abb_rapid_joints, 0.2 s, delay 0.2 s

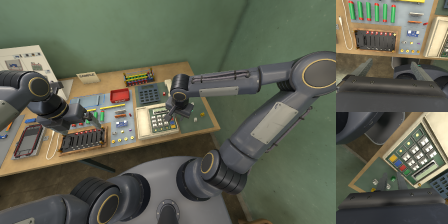R joints 33 29 73 124 -51 72 -73, 333 -127 77, 6 -5 -100, 63 78 0, 26. L joints -28 -11 -19 115 -24 80 15, 301 265 178, 0 0 -100, 0 -100 0, 110. Torso joints 408. Base. Head -12 57. Camera 40 -14 606, 53 -11 -84, -20 -98 0
T_ROB_R: MoveAbsJ [32.6,29.3,72.8,123.8,-50.7,71.8,-73.2], vmax, fine, tool0;
T_ROB_R: g_MoveTo 25.5;
T_ROB_L: MoveAbsJ [-27.6,-10.9,-18.5,115.2,-23.6,79.6,14.8], vmax, fine, tool0;
T_ROB_L: g_MoveTo 110.0;
Set_torso [407.6];
Set_base [0.0,0.0,0.0];
Set_head [-11.6,57.2];

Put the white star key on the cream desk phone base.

T_ROB_R: MoveAbsJ [47.6,18.6,66.3,124.4,-42.4,63.3,-47.9], vmax, fine, tool0;
T_ROB_L: MoveAbsJ [-27.6,-10.9,-18.5,115.3,-23.7,79.5,14.8], vmax, fine, tool0;
